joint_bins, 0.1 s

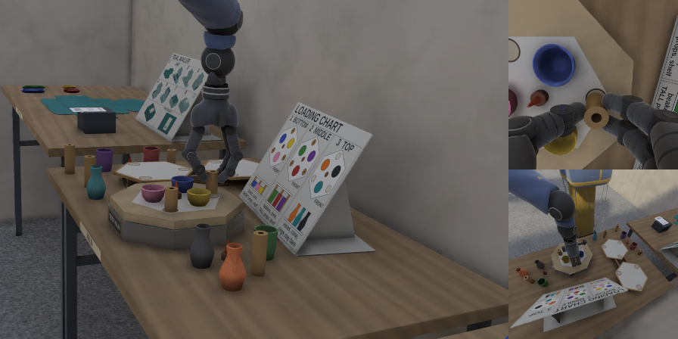R joints 95 53 -116 104 -68 -3 143, 712 -381 120, -1 0 -100, 100 -5 -1, 17, tips 0 -20 175, 15 20 177, -15 20 178. Torso joints 764. Base. Camera 152 -1707 507, 44 86 -25, 90 -43 7

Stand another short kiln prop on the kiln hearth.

127 128 128 127 128 128 128 4 128 128 128 128 128 128 128 128 128 128 128 128 128
